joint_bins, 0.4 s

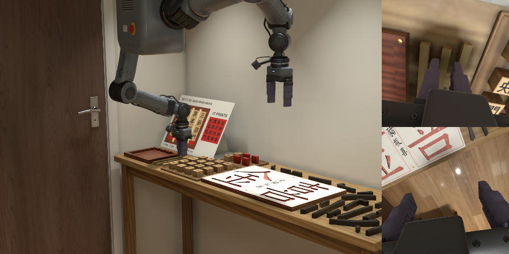R joints -32 107 16 130 -68 0 137, 325 -399 382, 0 0 -100, 0 -100 0, 94. L joints -19 -3 23 94 -19 -74 11, 273 357 39, 0 0 -100, 25 -97 0, 20. Torso joints 718. Base. Camera -797 -2146 692, 40 90 -19, 91 -41 -2

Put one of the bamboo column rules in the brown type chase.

128 128 128 128 128 128 128 255 131 133 124 113 132 138 128 0 128 128 128 128
